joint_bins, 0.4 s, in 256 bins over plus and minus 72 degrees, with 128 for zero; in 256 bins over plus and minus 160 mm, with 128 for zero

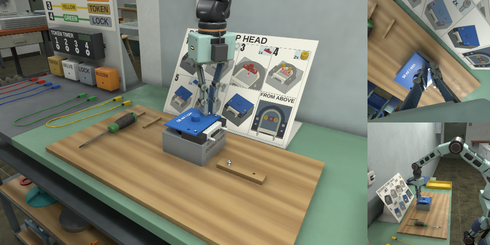R joints -3 48 -16 79 14 55 108, 616 -66 917, 0 0 -100, 83 -55 0, 9. Torso joints 377. Base. Camera 65 -375 1191, 73 51 -45, 57 -82 0

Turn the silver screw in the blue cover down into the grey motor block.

127 128 127 128 128 128 130 44 128 128 128 128
